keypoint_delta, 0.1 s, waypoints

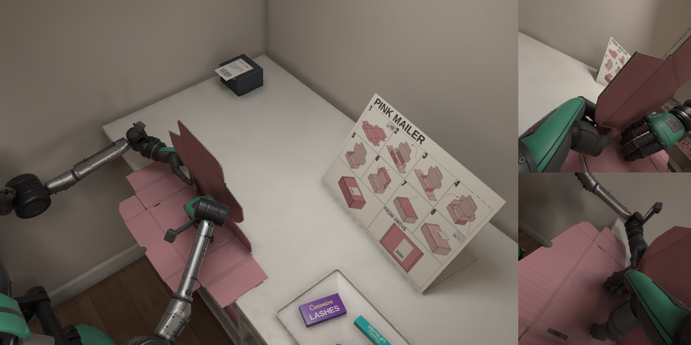R -176 1003 696, 10 99 7, -54 0 84, 71, tips 13 6 124, 20 92 125, 4 92 125, -12 93 121, -27 94 107. L -210 964 831, 39 28 -88, -92 3 -40, 10, tips 16 -39 122, 22 -65 126, 4 -64 125, -12 -62 122, -27 -62 109. Base. Camera 1820, -2 75 66, 100 2 0

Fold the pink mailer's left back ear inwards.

R503514499501500493495501500t501497500i501499501m500500500r500501500l500500500 L496501507493502496515502508t499512501i499494500m500494500r500493498l500493500 B500500500
